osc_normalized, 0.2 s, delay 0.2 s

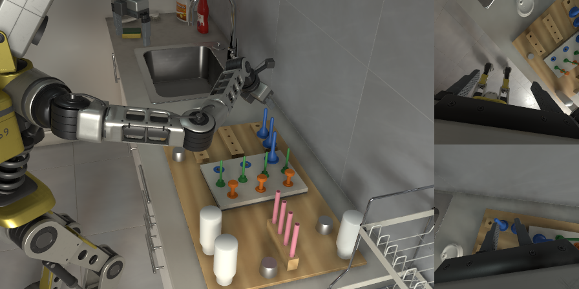R 654 -381 188, 63 -13 -76, -20 -98 0, 33. L 401 -50 397, 0 0 -100, 0 -100 0, 110. Base. Camera -454 -1072 949, 63 51 -58, 64 -77 2

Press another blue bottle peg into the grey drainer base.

[0.006, 0.014, -0.095, -0.004, 0.013, -0.001, 0.39, 0.000, 0.000, 0.000, 0.000, 0.000, 0.000, -1.00, 0.000, 0.000, 0.000]
